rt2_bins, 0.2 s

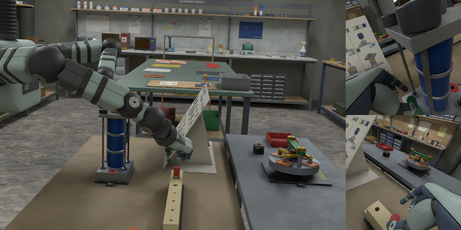R 644 -189 119, -13 51 -85, 97 26 0, 24, tips 12 14 105, 13 65 105, 6 36 62, -8 34 55. L 435 13 102, -1 -52 -85, -100 1 1, 14, tips 13 -20 105, 12 -58 106, 5 -36 62, -9 -34 55. Base. Camera 677 -1355 502, -4 98 -21, 100 5 4

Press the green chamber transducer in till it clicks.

0 128 128 128 128 128 128 179 128 128 128 128 128 128 128 128 128 128 128 128 127 128 128 128 128 128 236 128 127 128 129 131 128 128 128 128 128 128 128 128 128 128
